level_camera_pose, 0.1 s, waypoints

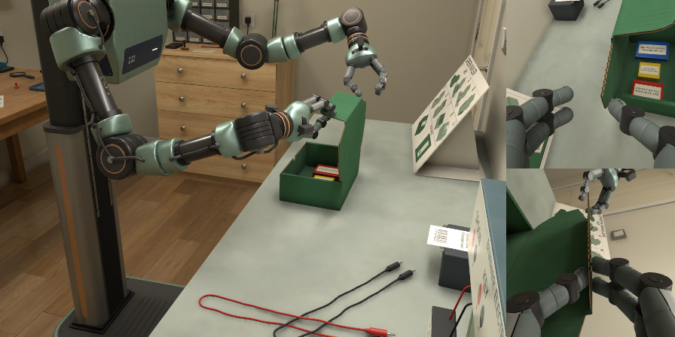R 172 368 1137, 72 6 70, 15 -99 -6, 0, tips 0 -8 143, 12 7 145, -12 6 145. L 322 379 1390, 9 66 -75, -96 25 11, 34, tips 0 26 145, 12 -25 147, -12 -25 146. Base. Camera 601, 0 41 91, 100 0 0
R543592534572506570515401494000t500500500i500500500m500500500 L580595598509566425404525511034t500500500i500500500m500500500 B500500500

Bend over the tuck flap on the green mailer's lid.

R543591534570512570525404491000t500519489i500482491m500486493 L580595598509567426404526512033t500500501
